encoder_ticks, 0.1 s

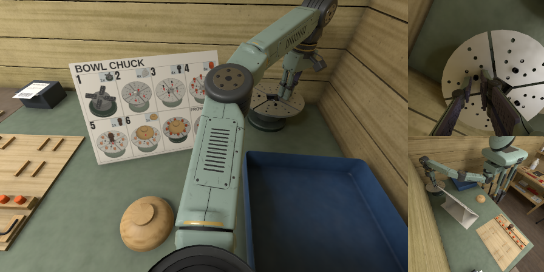R joints 5 106 85 46 82 105 101, 805 -319 974, 0 0 -100, -44 90 0, 16. Torso joints 599. Base. Head -2 45. Camera 237 -3 1331, 71 -2 -71, -3 -100 0
2104,3257,3011,2571,2980,3241,3197,16,599,0,0,2048,2025,2559

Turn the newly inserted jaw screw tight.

2098,3261,3019,2583,2968,3238,2890,16,599,0,0,2048,2024,2560
